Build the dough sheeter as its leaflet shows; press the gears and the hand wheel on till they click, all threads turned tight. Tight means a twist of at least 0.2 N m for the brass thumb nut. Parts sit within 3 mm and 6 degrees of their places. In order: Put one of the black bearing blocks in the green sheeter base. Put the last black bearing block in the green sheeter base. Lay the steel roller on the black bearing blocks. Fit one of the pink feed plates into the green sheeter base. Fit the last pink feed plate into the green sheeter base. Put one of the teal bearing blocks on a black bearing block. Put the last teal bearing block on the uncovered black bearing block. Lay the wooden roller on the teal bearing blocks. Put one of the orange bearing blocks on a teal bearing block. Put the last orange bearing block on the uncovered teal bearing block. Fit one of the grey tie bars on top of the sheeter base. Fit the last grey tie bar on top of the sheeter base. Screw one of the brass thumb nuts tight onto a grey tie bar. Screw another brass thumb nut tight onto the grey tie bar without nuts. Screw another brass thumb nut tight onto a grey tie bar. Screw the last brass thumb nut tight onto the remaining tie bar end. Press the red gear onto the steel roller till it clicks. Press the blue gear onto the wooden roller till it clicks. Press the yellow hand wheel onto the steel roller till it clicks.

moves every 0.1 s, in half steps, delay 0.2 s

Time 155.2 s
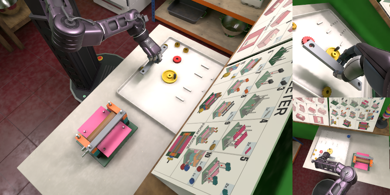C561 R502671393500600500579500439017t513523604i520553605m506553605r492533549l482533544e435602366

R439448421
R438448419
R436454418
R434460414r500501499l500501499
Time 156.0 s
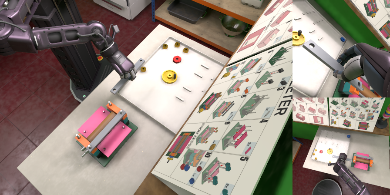C561 R474653356500600500578500438017t513523604i520553605m506553605r492535547l482535543e391598363

R432494411i499492498r500501500e436510524
R432496411
R431496409500502500500
R432496411
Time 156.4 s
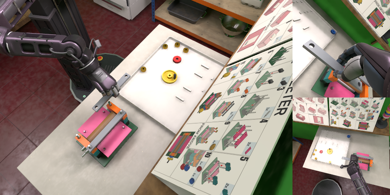C561 R462652340500600500578500438017t513523604i520553605m506553605r492535547l482535543e377600367

R443502423
R460514446e493504503
R476518469e500506500
R489512487e502504499
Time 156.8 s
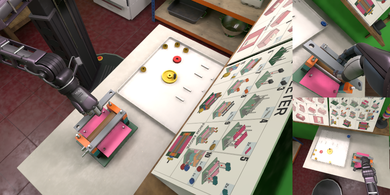C561 R450653324500600500578500437017t513523604i520553605m506553605r492536547l482535542e373599370

R499502498e504500498
Re504502498
R502498504498500501500
hold
